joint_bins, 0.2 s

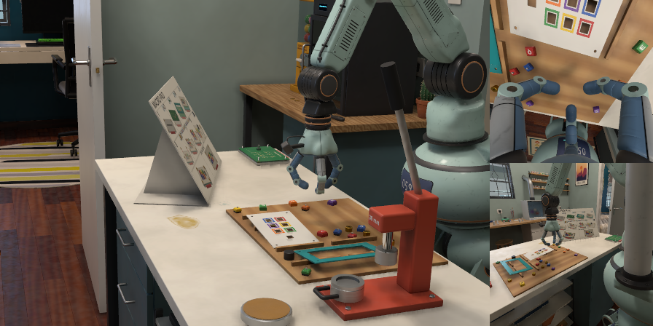R joints -13 27 118 0 30 117, 399 105 84, -2 3 -100, -25 -97 -2, 39, tips 0 -27 133, 24 14 132, -24 14 132. Torso joints 285. Base. Camera 1094 1587 590, -32 -91 -26, -95 32 2

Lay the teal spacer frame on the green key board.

105 136 111 119 136 145 71 128 128 128 128 128 128 128 128 128 128 128 128 128
